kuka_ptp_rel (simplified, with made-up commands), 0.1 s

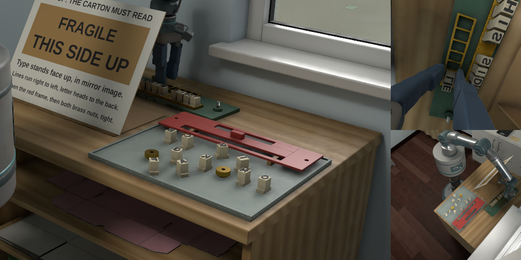R joints -21 72 59 -1 48 -82, 695 249 40, 0 -1 -100, -97 -23 0, 25. Torso joints 349. Base. Camera -241 -1151 576, 56 74 -37, 81 -58 6

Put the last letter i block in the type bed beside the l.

PTP_REL {A1 0.18, A2 -0.88, A3 0.67, A4 -0.01, A5 0.22, A6 0.82}
